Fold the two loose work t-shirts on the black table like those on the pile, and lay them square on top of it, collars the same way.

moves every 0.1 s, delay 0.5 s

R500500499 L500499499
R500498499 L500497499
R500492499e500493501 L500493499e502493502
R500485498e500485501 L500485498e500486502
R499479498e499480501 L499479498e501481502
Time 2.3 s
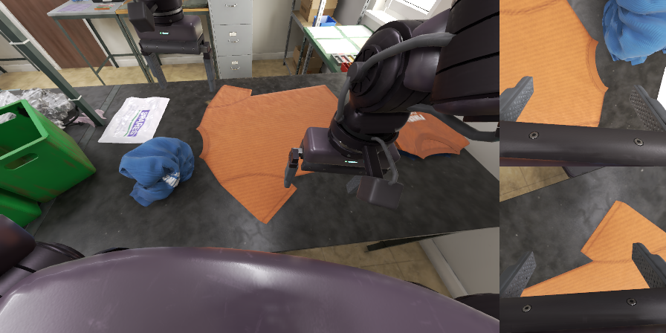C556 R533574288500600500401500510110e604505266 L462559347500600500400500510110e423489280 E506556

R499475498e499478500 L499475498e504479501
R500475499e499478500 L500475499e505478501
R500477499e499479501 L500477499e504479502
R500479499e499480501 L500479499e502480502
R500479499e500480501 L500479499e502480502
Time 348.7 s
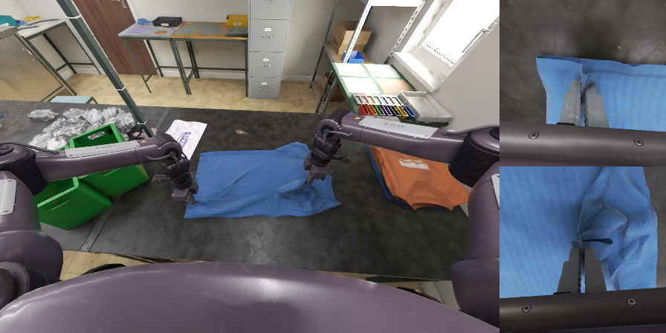C554 R562653341499600493493493401004e602553291 L439665322500599487507513599004e389563289 E504554

R503493472502500500500 L500498497502500501500
R502495473 L500498496
R501498474501500500500e510498486 L500498496501500500500
R501502474e509500487 L500499496502500500500
R501507474e507504489 L500500496
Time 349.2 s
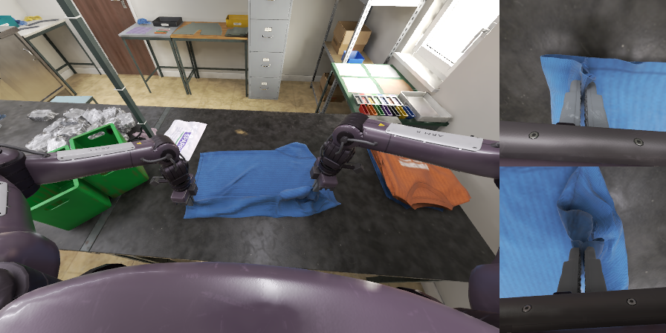C554 R564647327500600497493497400004e613551281 L439664321500599490507510599004e387562287 E504554

R502512473e505505490 L500500496501500500500
R501515474 L500500496502500499500
R501517476 L501501496
R501518476 L501501495501500500500
R500518477 L500501496502500500500
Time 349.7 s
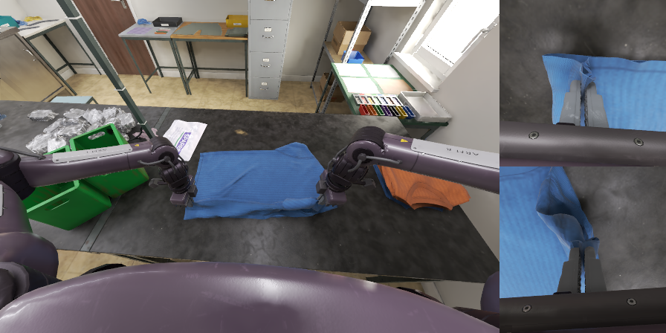C554 R565645313500600500493500400004e620550271 L439663319499600493507507600004e385562286 E504554

R500518479 L500502496
R500519480 L500502496501500500500
R500520481 L500502495501500500500
R500519483 L500503495502500500500
R500517485 L500503496
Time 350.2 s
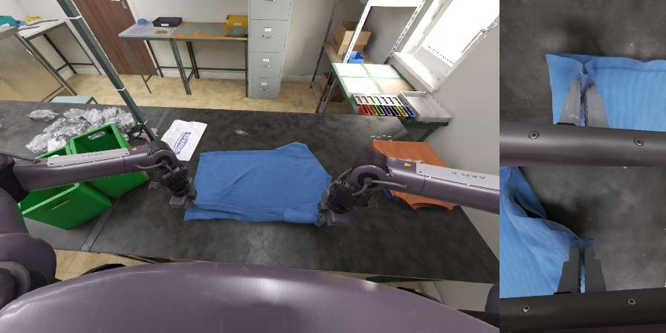C554 R565654300500600500493500400004e623554265 L439664317499600495507505600004e384562284 E504554

R500514488 L500502496501500500500
R500513489 L500502497
R500511491 L500502498501500500500
R499508494 L500501498
R499504496
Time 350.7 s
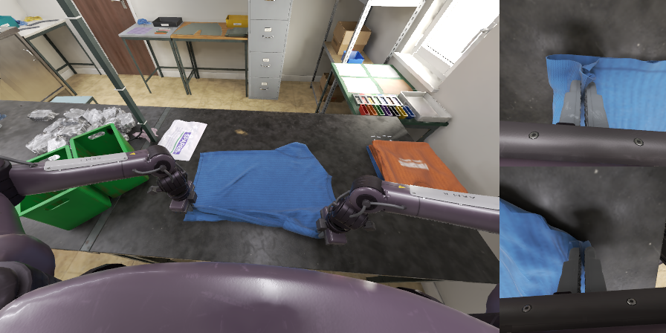C554 R565664289500600500493500400004e624559262 L439665316499600498507502600004e383562283 E504554

Re499498504
hold
hold
hold
hold
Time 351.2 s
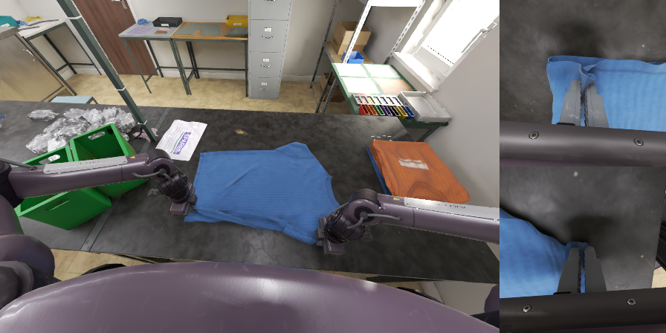C554 R565671285500600500492500400004e624561262 L439666315499600500507500600004e382563282 E504554

R500500498500499500509
hold
R500501498500500500500
hold
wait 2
R500500500500500500509
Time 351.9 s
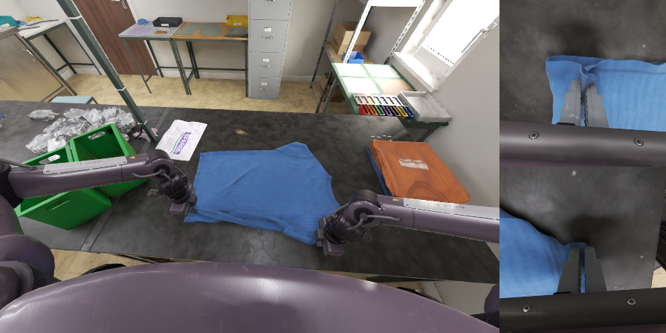C554 R565671285500600500493500400004e624561262 L439666314499600500507500600004e382563282 E504554

L501500499
R501500500500500500509
hold
R500500500500500500506
hold
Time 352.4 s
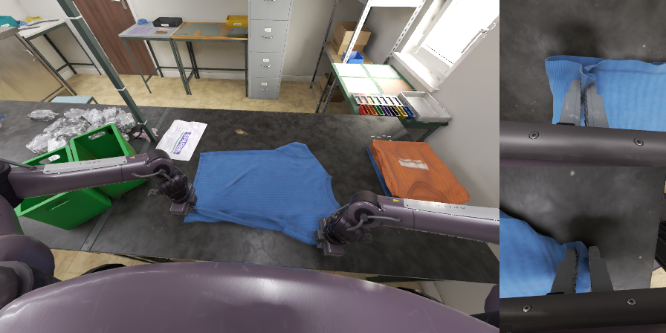C554 R565671284500600500493500400013e624561262 L439666315499600500507500600004e382563282 E504554

R500499500
R500494500
R500488499
R500482499
R500478499
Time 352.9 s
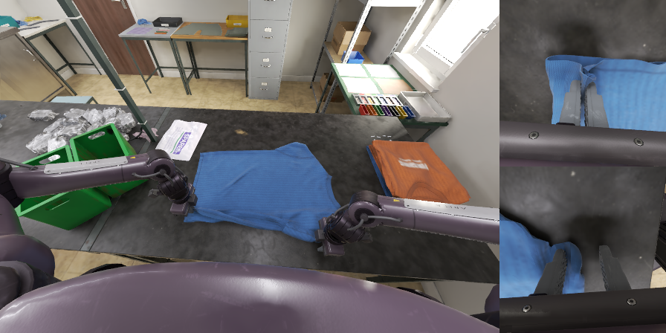C554 R565671284499600500493500400037e624561262 L439667315499600500507500600004e383563282 E504554

R500479499
R500483499
R500490500
hold
hold
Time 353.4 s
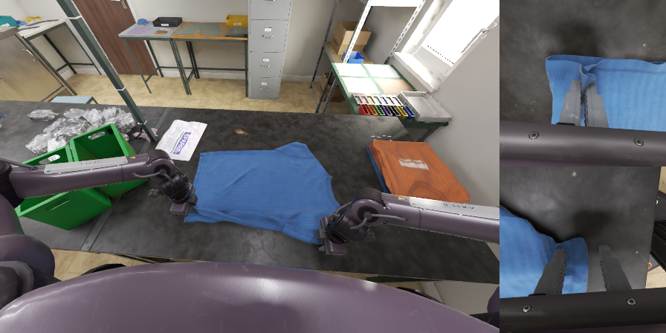C554 R565667284499600500493500400037e625559260 L439667314499600499507501600004e382563282 E504554

hold
hold
R500503501
R500506504
R501508506500500499500
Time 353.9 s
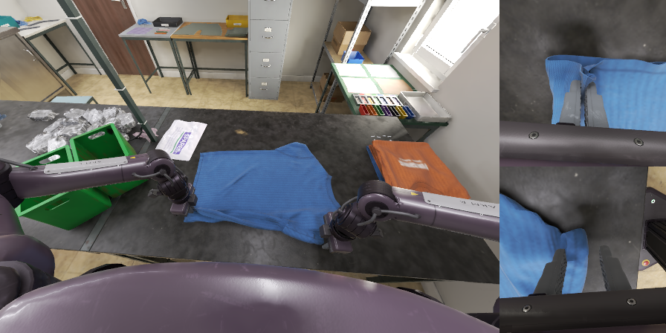C554 R565660285499600500493500400037e626557258 L439667314499600500507500600004e382563282 E504554

R501508506
R500508505
R500506504
R501503502
R500501500
hold
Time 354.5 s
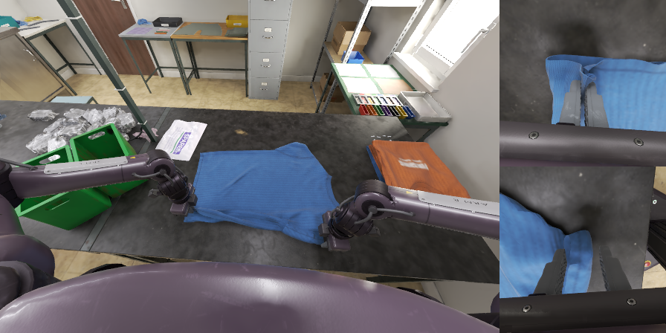C554 R565662286500600500493500400037e625558260 L439667314499600500507500600004e382563282 E504554

hold
R500499502497500500500
R500498504494500501500
R500497507491500501500
R499497507489500501497e490497521
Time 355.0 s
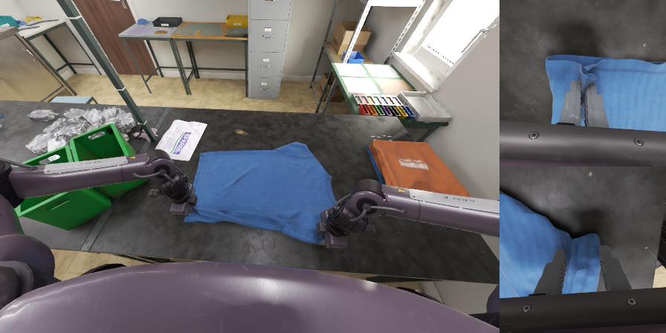C554 R565665289500600500493500400037e624559262 L439667314499600500507500600004e382563282 E504554

R499497506488500501500e487496524
R500497504488500500500e487499522
R500497502488500500500
R499498500487500501497
R499498499487500501500
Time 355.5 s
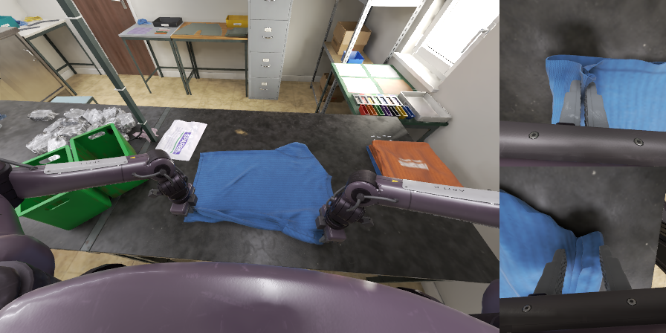C554 R565664291499599490493489401037e622559266 L439667314499600500507500600004e382563282 E504554

R499498499488501501500e484499520
R500498498488501501500
R500498497488500501497e483499519
R500498496488500501500e481497520
R499498496490500501500e482497518
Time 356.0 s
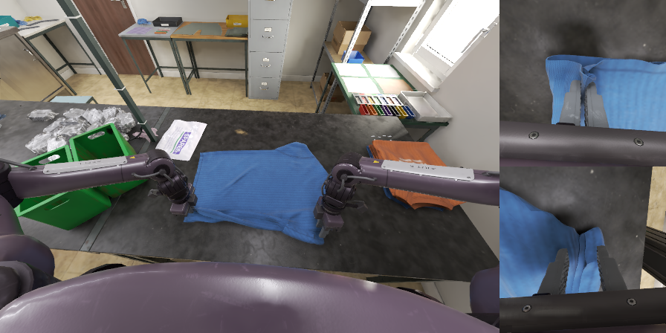C554 R565663293498594466493466406031e616558277 L439666314499600500507500600004e382563282 E504554

R500505493494500501500e488500511
R500512491e494506505
R500509493
R500503497
hold
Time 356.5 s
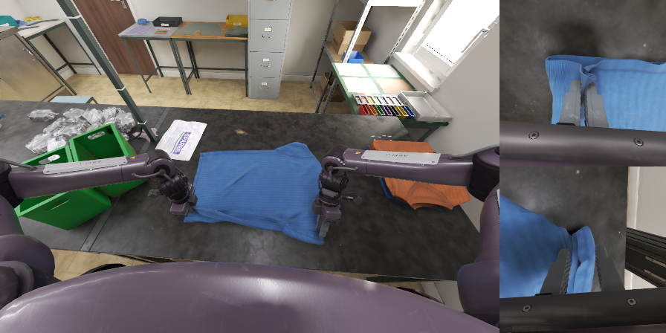C554 R565662292496584446493445416028e608558286 L439666314499600500507500600004e382563282 E504554

hold
hold
hold
L500499499
hold
hold
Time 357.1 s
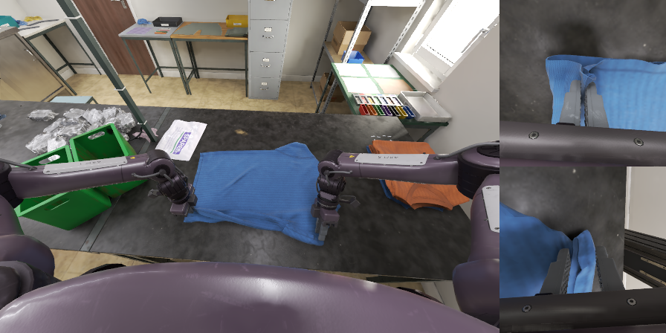C554 R565666289495582443494442418028e605559288 L439667314500600500507501600004e383563282 E504554

R500500497
R500500494
R500500492500499500500
R500500492
R500501492
R500500493
R500500495
hold
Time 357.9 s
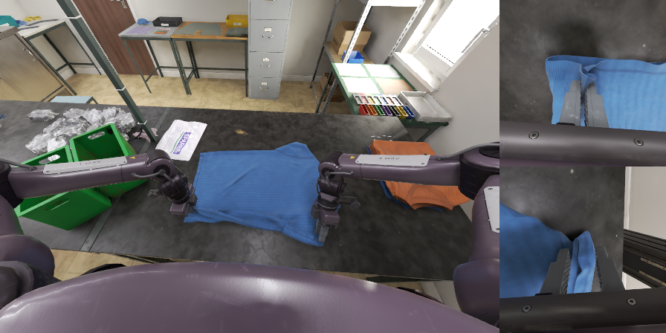C554 R565666288496582443494443418028e605559288 L439666314500600500507501600004e382563282 E504554

hold
hold
hold
R500501499505500499500
R500502499510500499500
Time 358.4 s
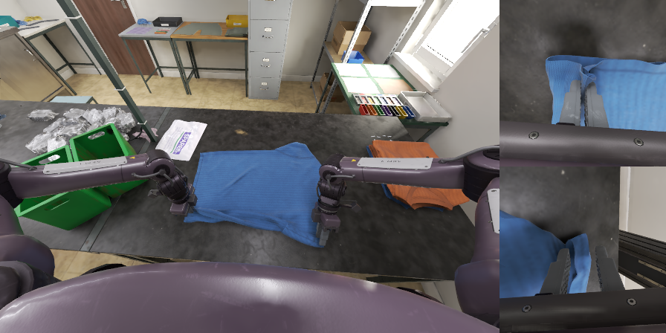C554 R564666285496582443494443418028e607559287 L439666314499600500507500600004e382563282 E504554

R500503498512500499500
R501504498512500499500
R500503499512500499500
R500502499511500499500
R500501499
R500500499502500500500
hold
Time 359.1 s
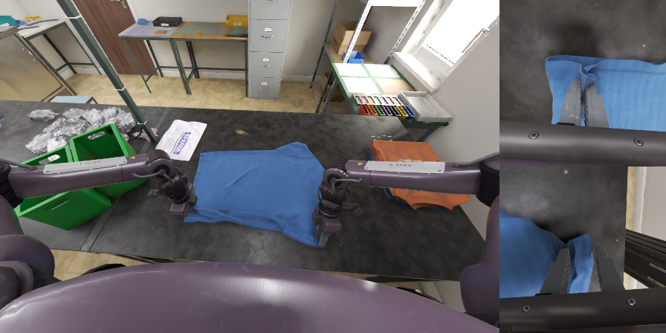C554 R564667285497588453494453412028e611558283 L439666314500600500507501600004e382563282 E504554

R500500499
hold
hold
hold
R500500498
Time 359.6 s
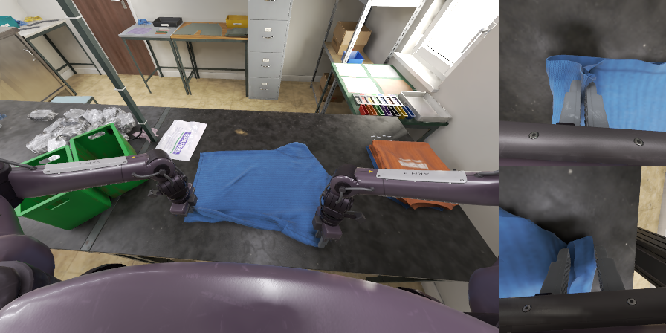C554 R564668285498594466493466406028e615557278 L439666314499600500507500600004e382563282 E504554

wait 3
R501501501500500500490
R501501503500500500484
R500501504
R500501504500500500472
R500501503
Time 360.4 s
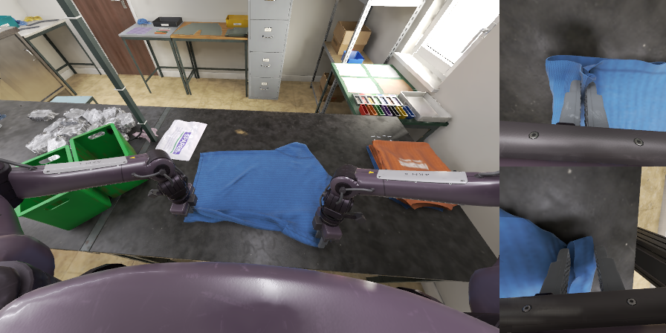C554 R564669285498594466493466406028e615557278 L439666314499600500507500600004e382563282 E504554

R500501502
hold
hold
hold
hold
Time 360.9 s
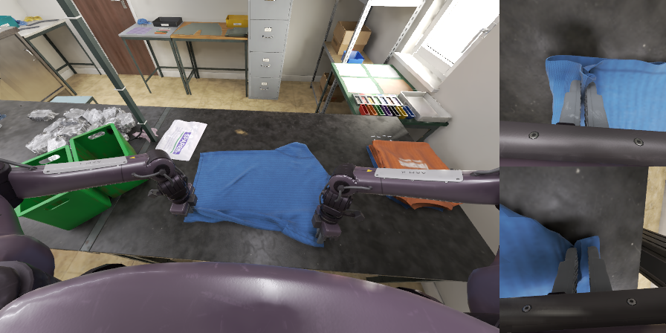C554 R565669287498594466493466406004e614558279 L439666314499600500507500600004e382563282 E504554

R501495498
R500491497
R500487496
R500484496500500501500
R500483497
R500483498e502489498
R500484499e501490499
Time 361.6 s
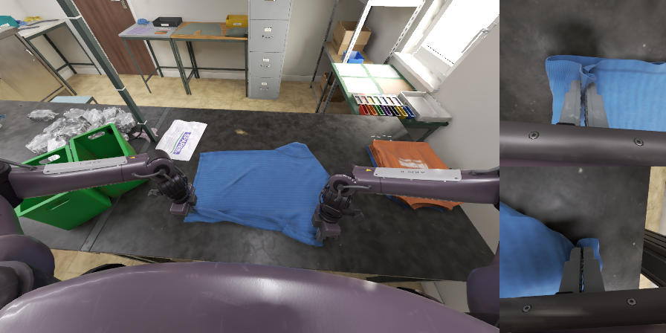C554 R565669287498594466493466406002e614557279 L439666314499600500507501600004e382563282 E504554

R500484500
R500483500
R500483501
R501486501
R501490501
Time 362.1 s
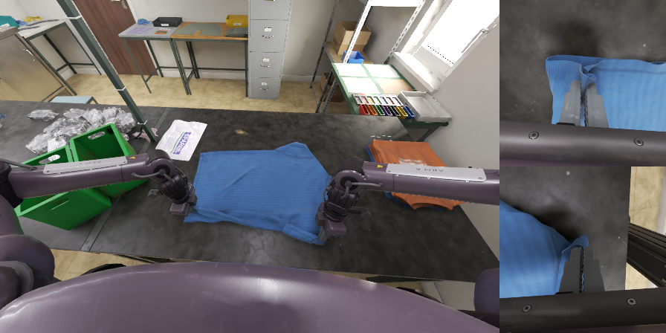C554 R564661286497594466494466406002e617553276 L439666314499600500507500600004e382563282 E504554

R500494500
hold
hold
hold
R500500499
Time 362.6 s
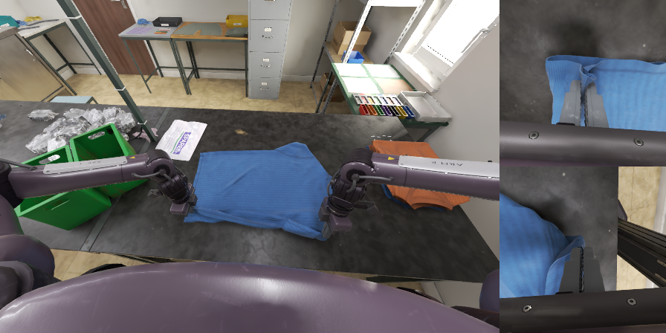C554 R565652287497594466493466406002e618550274 L439666314499600500507500600004e382563282 E504554

R500497500 L500499499
R499492500502500500500
R497487501503500500500 L500498500
R496481503504500499500 L499496500499500500500
R496478504505500499500 L499496500
R495478505506500500500e502488495 L500496500499500500500
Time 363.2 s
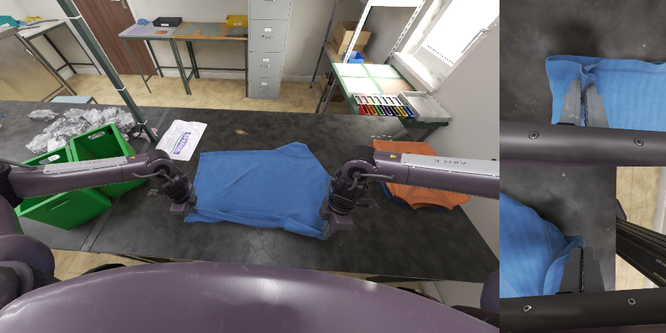C554 R565651287497594466494466406002e618549274 L439666314499600500507500600004e382563282 E504554

R495479506505500500500e500483498 L500496500
R496480507505500499500e497483501 L500496501499500500500
R495482508504500499500e498488502 L500497500
R495483509503500500500e496488503 L499497500499501500500
R495483512503500500500e495484504 L499496500498501500500
